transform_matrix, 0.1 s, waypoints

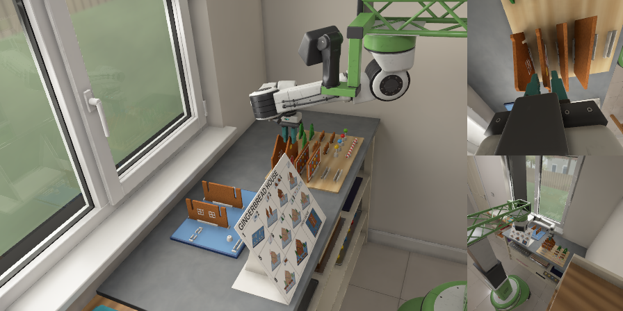R 732 -200 158, 0 0 -100, -100 -1 0, 26. Base. Camera 130 1259 1052, 45 -73 -52, -88 -46 -11
matrix: 0.010 -1.000 0.002 0.732 -1.000 -0.010 0.000 -0.200 0.000 -0.002 -1.000 0.158; gripper: 0.026
base: 0.000 0.000 0.000

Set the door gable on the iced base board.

matrix: 0.019 -1.000 0.003 0.731 -1.000 -0.019 -0.001 -0.199 0.001 -0.003 -1.000 0.159; gripper: 0.000
